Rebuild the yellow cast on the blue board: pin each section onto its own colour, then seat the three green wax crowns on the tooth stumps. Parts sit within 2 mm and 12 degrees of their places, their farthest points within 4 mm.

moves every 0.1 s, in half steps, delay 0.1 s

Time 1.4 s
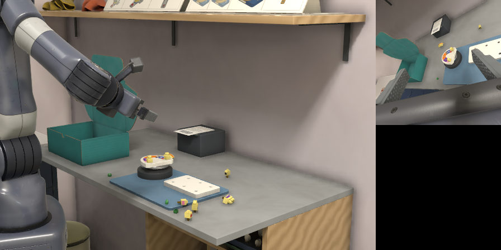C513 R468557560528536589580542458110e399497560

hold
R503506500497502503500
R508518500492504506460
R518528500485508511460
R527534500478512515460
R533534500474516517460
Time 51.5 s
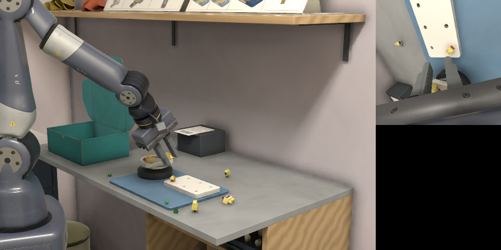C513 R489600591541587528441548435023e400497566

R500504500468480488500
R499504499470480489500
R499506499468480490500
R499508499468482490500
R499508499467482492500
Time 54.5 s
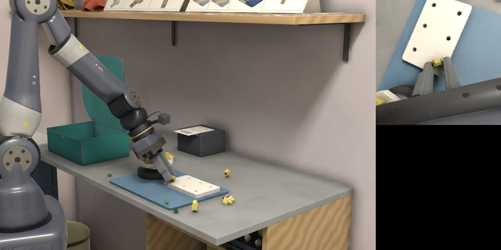C513 R489612591552584489480500402020e410498573

hold
R500498497500500500494
hold
R500500500500500500494
R500500500
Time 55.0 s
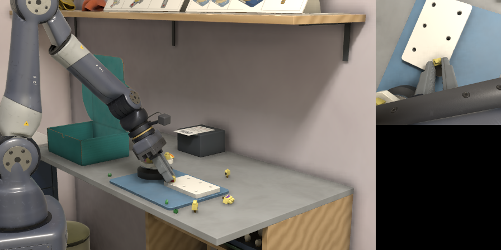C513 R489612591552584489480500402014e410498573

hold
R500500497500500500495
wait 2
R500488500
R499472501500502500500
R497448516500510500500
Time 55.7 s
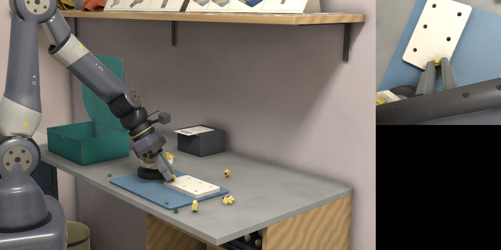C513 R489610591552584488479499402013e408498572

R492432533500520503500
R487436547502528504500
R487452556502534504500
R488468559500538503500
R486476560499538501500
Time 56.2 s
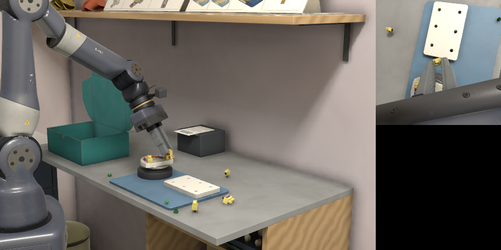C513 R486595604545586476453499411013e405498574

R485484559499538499500
R486492557497536497500
R490508544497528497500
R492522530499520499500
R495526514501512499500
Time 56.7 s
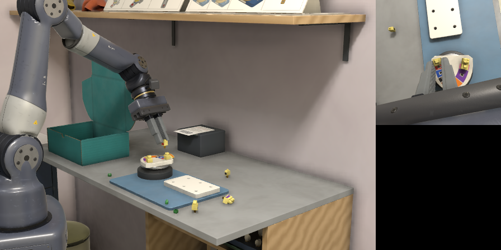C513 R483595617538584462430499429013e413501587

R499524504
R500514497
hold
hold
hold
R501502499499500501500
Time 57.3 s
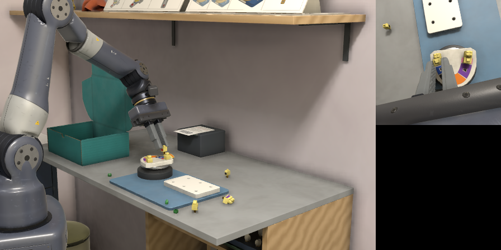C513 R483599618537584462429500430013e415502588

R501504499
R501506499
R500506497500498500500
hold
R499502499
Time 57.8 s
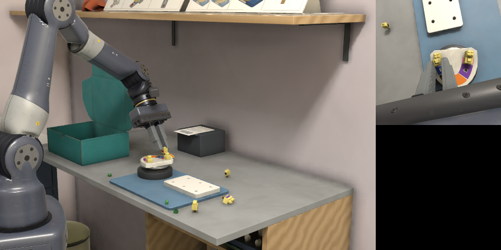C513 R483600618537584461429498429013e415502589

R500504500
R500506500
R500506497
R500504497
R500504497
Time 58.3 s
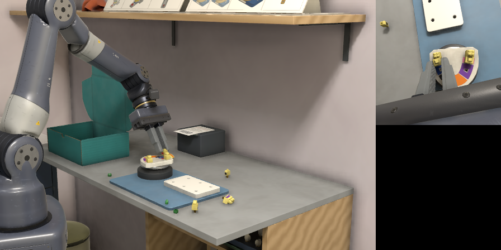C513 R483601618537584461429499429013e416503590

hold
R500502497
hold
hold
hold
R500504497
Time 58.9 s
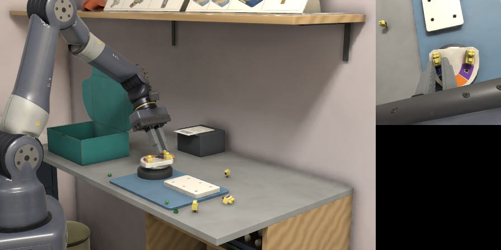C513 R483602618537584461429499429013e416503590

R500510497
R500512497
R500512497501500501500
R500512497
R500510497
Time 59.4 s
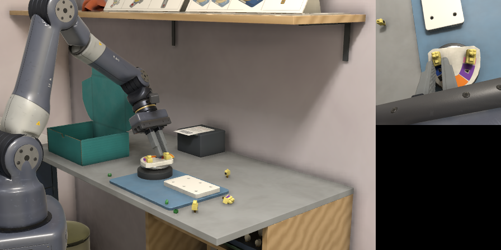C513 R483604618537584461429499429013e417503591

hold
hold
R500504497
R500500497
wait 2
R500500497500500500510
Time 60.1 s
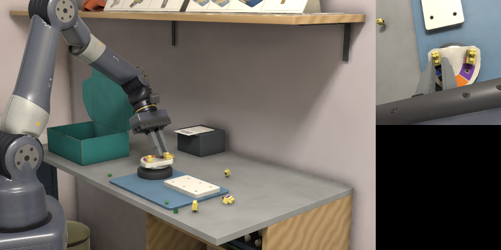C513 R483604618537585462429499429013e417503591

R500500497500500500506
hold
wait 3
R500486500
R500470497
R502448489500504500500
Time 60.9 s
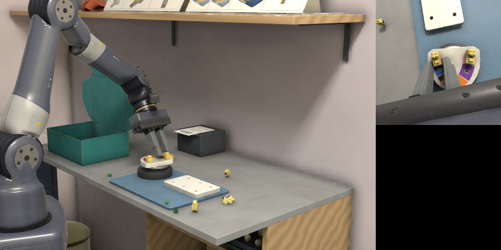C513 R483602618537585462429499429019e416503589

R507436477500510500504
R514454448500520503500
R524482419500530503500
R529500405499534501500
R529504405497534500500
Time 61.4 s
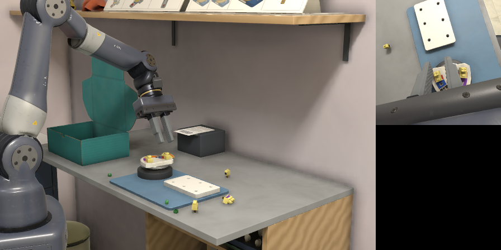C513 R487592605528585456418498443023e415501583

R526506405497534500500
R528506406496534499500
R527510404493536499500
R528512406493536499500
R528516406491534498500
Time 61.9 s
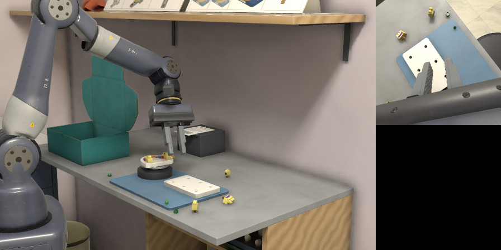C513 R494594579512583446404496472023e424503579

R528520406490532496500
R528528406488532495500
R525534409488532495500
R520540424491526495500
R517542442493520496500
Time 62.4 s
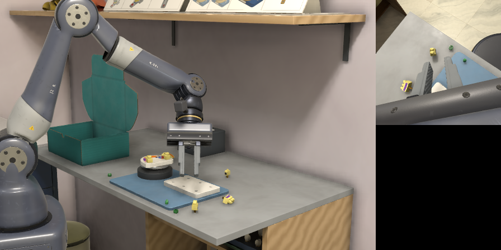C513 R502602555497578438400498503023e438508575

R509534465494512497500
R505522483
R500510494499500499500
hold
hold
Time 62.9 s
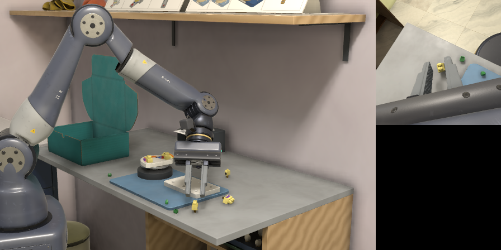C513 R504609548493576435401500510023e443512574

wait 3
R499498501
hold
hold
R499498499
hold
hold
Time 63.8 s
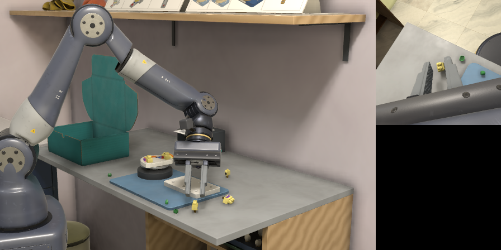C513 R504608548494576435401500510023e443511575

R499506499
R500512500500502500500
R500516500
R499516499
R499516499
R499514499
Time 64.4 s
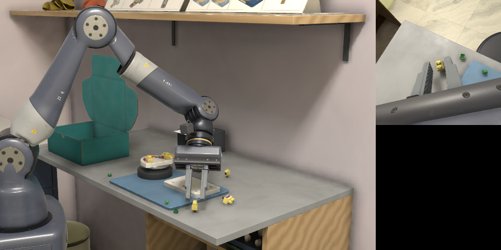C513 R504612548493576435401500511023e446513575

R499510499
R499508499
hold
hold
R497498500501500499494
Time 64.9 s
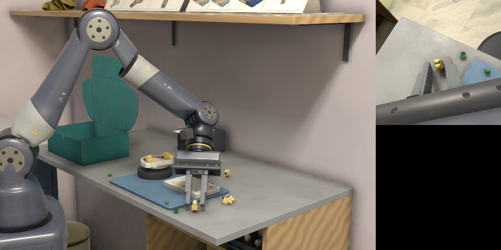C513 R504614548493576435401500511023e447514575

hold
R499500499500500500500
R499500499500500500494
hold
R499498499500500500495
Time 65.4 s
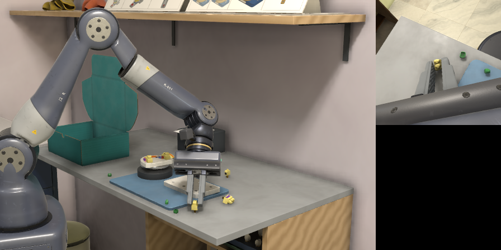C513 R504614548493576436401501511014e446514575

hold
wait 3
R499490501
R496476507500496500500
R491456525503488500500
R484442545507480501500
